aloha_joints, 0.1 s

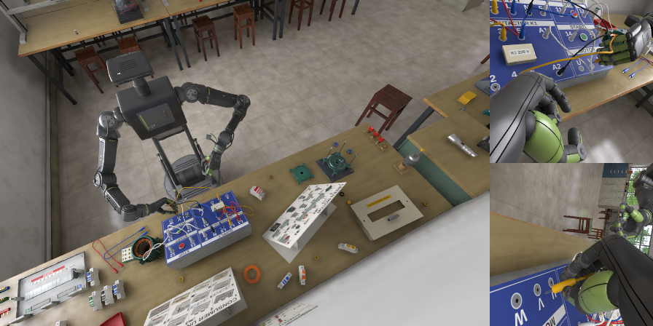R joints 44 33 -36 80 99 -80 -128, 535 -118 890, 52 51 -68, -72 70 -3, 0, tips 12 41 123, 23 58 127, 4 51 124, -13 47 122, -28 50 109. L joints 25 61 -38 123 82 -40 42, 388 105 931, -23 -74 -63, -96 27 3, 12, tips 17 -28 106, 17 -66 108, 6 -43 74, -10 -40 66, -21 -39 59. Torso joints 410. Base. Camera 1064 92 2018, -47 19 -86, 44 89 -4
[0.431, 1.062, -0.668, 2.155, 1.438, -0.704, 0.736, 0.12, 0.017, -0.028, 0.106, 0.017, -0.066, 0.108, 0.006, -0.043, 0.074, -0.010, -0.040, 0.066, -0.021, -0.039, 0.059, 0.777, 0.574, -0.622, 1.389, 1.723, -1.396, -2.241, 0.00, 0.012, 0.041, 0.123, 0.023, 0.058, 0.127, 0.004, 0.051, 0.124, -0.013, 0.047, 0.122, -0.028, 0.050, 0.109, 0.410, 0.000, 0.000, 0.000]

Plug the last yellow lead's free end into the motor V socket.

[0.431, 1.062, -0.668, 2.154, 1.438, -0.704, 0.736, 0.13, 0.017, -0.027, 0.106, 0.017, -0.066, 0.108, 0.006, -0.043, 0.074, -0.010, -0.040, 0.066, -0.021, -0.039, 0.059, 0.819, 0.529, -0.618, 1.237, 1.801, -1.489, -2.250, 0.00, 0.017, 0.053, 0.119, 0.020, 0.044, 0.122, 0.004, 0.049, 0.123, -0.013, 0.048, 0.122, -0.028, 0.049, 0.109, 0.410, 0.000, 0.000, 0.000]
